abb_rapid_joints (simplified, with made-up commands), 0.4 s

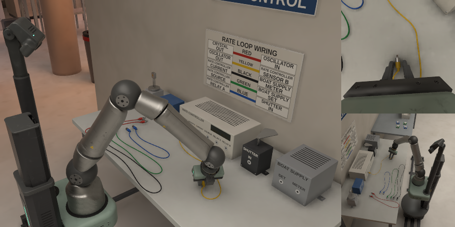R joints 47 25 1 107 31 61 -126, 432 -257 16, 23 43 -87, 88 -48 0, 25. Torso joints 366. Base. Camera -281 -996 846, 53 71 -46, 80 -60 0
MoveAbsJ [46.5,25.4,0.8,106.6,31.4,61.5,-126.0], v10, fine, tool0;
g_MoveTo 24.5;
Set_torso [365.8];
Set_base [0.0,0.0,0.0];

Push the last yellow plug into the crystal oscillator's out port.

g_MoveTo 0.0;
